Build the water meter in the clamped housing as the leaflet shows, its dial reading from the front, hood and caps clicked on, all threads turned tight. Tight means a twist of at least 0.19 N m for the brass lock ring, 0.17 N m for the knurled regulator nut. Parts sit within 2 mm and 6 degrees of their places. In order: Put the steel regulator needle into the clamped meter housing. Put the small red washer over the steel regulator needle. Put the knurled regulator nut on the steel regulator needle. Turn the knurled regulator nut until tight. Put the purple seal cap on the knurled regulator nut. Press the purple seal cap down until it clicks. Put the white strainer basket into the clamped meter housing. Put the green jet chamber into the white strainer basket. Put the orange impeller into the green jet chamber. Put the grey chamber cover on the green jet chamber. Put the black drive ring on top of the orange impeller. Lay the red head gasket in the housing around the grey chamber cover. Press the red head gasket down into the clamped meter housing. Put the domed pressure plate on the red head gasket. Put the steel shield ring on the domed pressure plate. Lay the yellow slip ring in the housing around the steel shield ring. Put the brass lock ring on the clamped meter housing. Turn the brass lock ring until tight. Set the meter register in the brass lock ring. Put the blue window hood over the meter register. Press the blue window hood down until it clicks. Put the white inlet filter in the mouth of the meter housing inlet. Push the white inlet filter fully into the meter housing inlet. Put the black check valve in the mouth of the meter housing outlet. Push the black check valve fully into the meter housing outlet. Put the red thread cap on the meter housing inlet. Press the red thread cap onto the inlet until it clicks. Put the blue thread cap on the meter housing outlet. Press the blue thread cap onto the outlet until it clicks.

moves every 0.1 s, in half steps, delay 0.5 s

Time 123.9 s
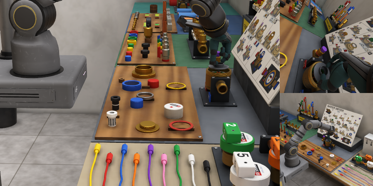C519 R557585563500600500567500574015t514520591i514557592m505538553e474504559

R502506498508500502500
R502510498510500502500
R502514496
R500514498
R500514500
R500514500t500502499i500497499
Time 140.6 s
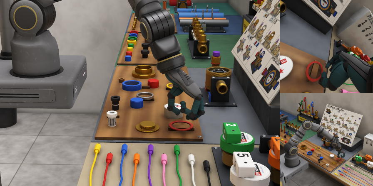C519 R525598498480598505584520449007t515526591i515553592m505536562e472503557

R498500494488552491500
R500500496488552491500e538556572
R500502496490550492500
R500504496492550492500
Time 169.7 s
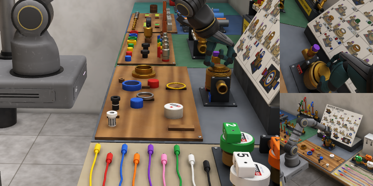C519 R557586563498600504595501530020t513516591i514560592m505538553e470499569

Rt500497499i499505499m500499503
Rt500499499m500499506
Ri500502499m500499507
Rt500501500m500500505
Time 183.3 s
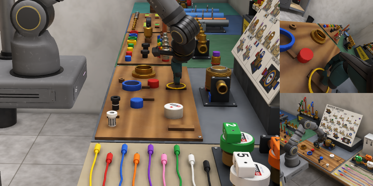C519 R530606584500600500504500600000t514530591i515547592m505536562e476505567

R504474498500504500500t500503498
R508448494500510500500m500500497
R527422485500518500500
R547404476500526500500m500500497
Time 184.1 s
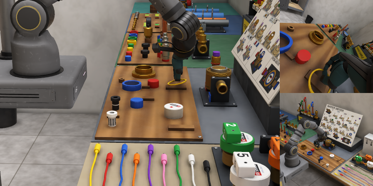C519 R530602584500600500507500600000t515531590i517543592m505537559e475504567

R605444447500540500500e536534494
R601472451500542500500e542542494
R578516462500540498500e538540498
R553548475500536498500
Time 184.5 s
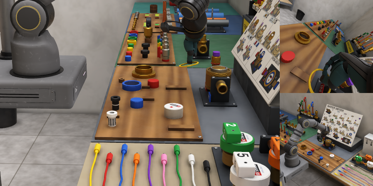C519 R541587579500600500522500597000t515531590i517543592m505536556e471501567

R529550485
R512534493
hold
hold
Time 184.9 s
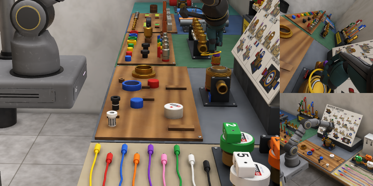C519 R556579572499600500542500591000t515531590i517543592m505536556e476505566

hold
hold
hold
R500502500
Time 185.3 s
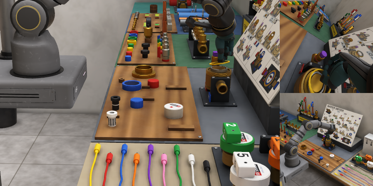C519 R561585569500600500553500585000t515531590i517543592m505536556e480510565

R498506500
R498510500
R496512500t501502499i500498499
R498510500t500501500i500499500
R498508500t500499500i500501500
Rt500498500i500502500
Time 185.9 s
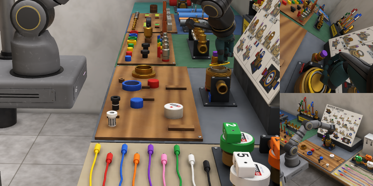C519 R561586569500600500553500585000t515531590i517543592m505536556e480510565

Rt500497500i500503500
Rt500496500i500503500
Rt500493501i499507500m500500502
Rt500493501m500500504
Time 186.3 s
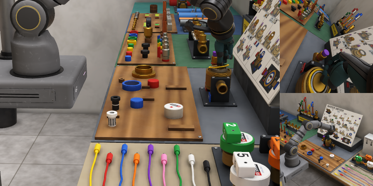C519 R561587569500600500553500585000t515531590i517543592m505536556e480510565

Rt500493502i499504500m500500504
Rm500500503
Rt500495502i499500500m500500502
Rt500496502i499500500
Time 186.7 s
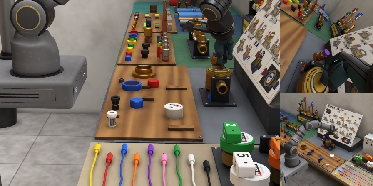C519 R561588569500600500553500585000t515529589i517546592m505536556e480510565

Rm500500501
R500500496500502500500
R500490492500506500500t500498501
R499482484500514500500
R495482474500528500500t500499501
R494486464500540500500t500503500
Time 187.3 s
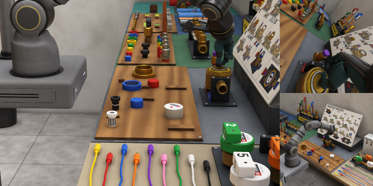C519 R561587569500600500553500585008t514524590i515552592m505536562e480510565

R492494458500548500500t500505500
R492498456500548500500
R492502464500542500500
R493506472500532500500
R497512482
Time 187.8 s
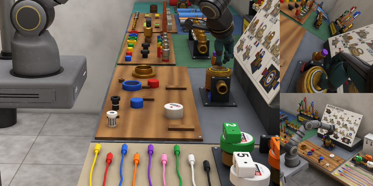C519 R561586568500600500558500581010t514522591i515552592m505536562e479509565

R499516490
R500518494
R500516498
Rt500498499
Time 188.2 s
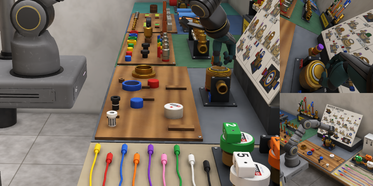C519 R560585562500600500576500565005t514526591i515552592m505536562e475504566

Rt500500499i500498499
Rt500501499i500497500m500500498
Ri500498500m500500497
hold
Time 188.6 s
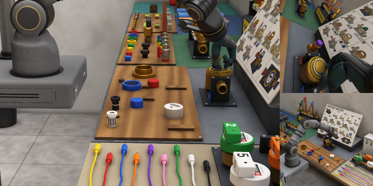C519 R559587559500600500581500558005t515527591i515551591m505536562e475504565

Rt500500501i499503502m500500502
Rm500500502
Rt500499502i499504503m500500502
R500502500t500495502i499507503m500501501
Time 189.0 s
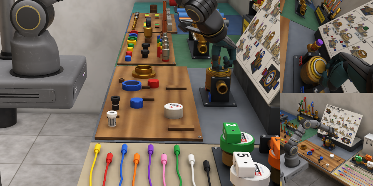C519 R559588559500600500581500558003t515527589i515550590m505536561e475504565

R500490500i499508503
R500476500t500494502i499508503
R500462500i499506502
R500456498500500500500t500500499i499501500
R500464500i500497499
hold
Rt500501500
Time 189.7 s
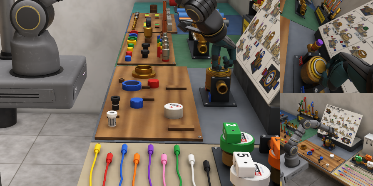C519 R559587559500600500581500558007t514526590i515553591m505537562e475504565

hold
hold
hold
R500500498t500499502i500501503m500500502
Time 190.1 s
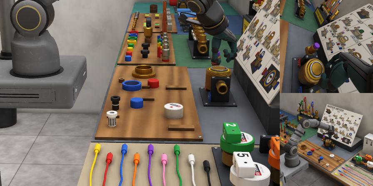C519 R559582559500600500581500558012t514523591i514557593m505537562e473502566

Rt500492509i500509510m499501514
Rt500479514i501521513m498514532
Rt501470510i504529508m500540538
Rt499474504i504522502m501544528
Rt498485499i505512498m502538510
Rm501520501
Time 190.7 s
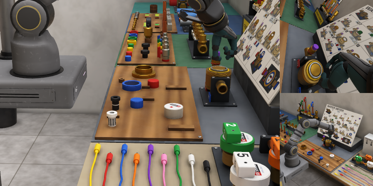C519 R559581559500600500581500558010t515524591i514556593m505537562e473502566

hold
hold
R494468506500496500500t500501500i500499500m500499500
R483440515500490500500t500506501i500494500m500493500
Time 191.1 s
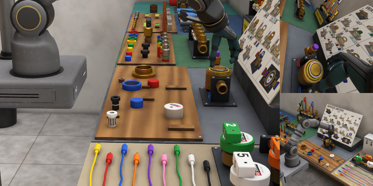C519 R559581559500600500581500558069t515496604i517586605m504569604e473502566

R458432540500484500500t500509501i500492500m500489500
R433450565500478500500t500508501i500498499m500495500
R414484584500478500500t500506500i500498499m500495500
R403514595500478500500t500504501i500499500m500498500
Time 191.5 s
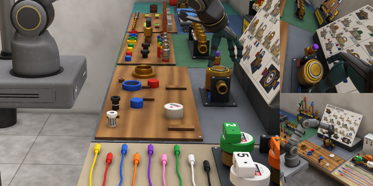C519 R559581559500600500581500558081t513489603i520587605m505589605e473502566

R399536599500480502500t500501500
R397548599500480502500t500501500m500499500
R397552599500482502500
R397554599500482500500
